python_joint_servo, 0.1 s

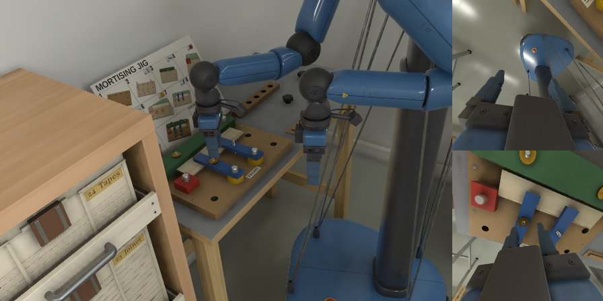R joints -45 20 81 0 -101 39, 420 124 897, 0 0 -100, 10 -99 0, 40. L joints 0 -51 145 0 -94 0, 139 217 925, 0 0 -100, 0 -100 0, 94. Torso joints 756. Base. Camera 93 1064 1596, 24 -78 -58, -97 -22 -11
right.servo_j([-0.783, 0.356, 1.415, 0.004, -1.769, 0.682])
right.gripper.move(0.040)
left.servo_j([0.008, -0.897, 2.530, 0.000, -1.634, -0.009])
left.gripper.move(0.094)
torso.move(0.756)
base.move(0.000, 0.000, 0.000)

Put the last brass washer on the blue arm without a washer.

right.servo_j([-0.762, 0.240, 1.604, 0.002, -1.845, 0.623])
left.servo_j([-0.001, -0.898, 2.531, -0.001, -1.633, 0.001])
